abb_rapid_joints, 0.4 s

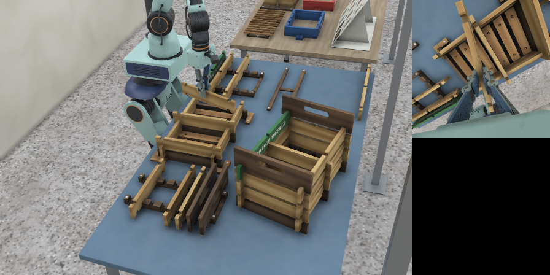R joints -18 14 -63 132 19 42 -41, 289 -218 979, 1 -1 -100, -30 -95 1, 11. Torso joints 373. Base. Camera 898 -1630 1944, -32 73 -61, 93 35 -7
MoveAbsJ [-17.7,14.4,-62.5,131.7,18.7,42.3,-40.7], vmax, fine, tool0;
g_MoveTo 11.1;
Set_torso [373.1];
Set_base [0.0,0.0,0.0];

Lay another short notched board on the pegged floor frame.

MoveAbsJ [-22.8,13.0,-54.1,140.5,20.1,32.8,-45.0], vmax, fine, tool0;
g_MoveTo 0.0;
Set_base [-0.1,-0.2,0.0];
